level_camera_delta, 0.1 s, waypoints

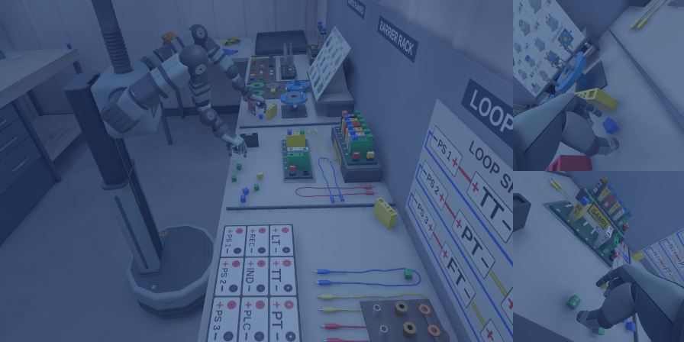R -127 717 1098, 0 100 0, 97 0 -24, 33, tips 13 8 104, 13 70 105, 5 37 62, -8 34 55. L -34 754 1559, 1 100 -1, -94 0 -35, 29, tips 12 -11 105, 13 -67 105, 5 -37 63, -8 -34 56. Base. Camera 796, -4 59 80, 100 7 0

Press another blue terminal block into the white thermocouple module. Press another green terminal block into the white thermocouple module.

R500500500500501500500t500500500i500500500m500500500r500500499 L500514500500500500500t500500500i500500500m500500500r500499500 B501500500
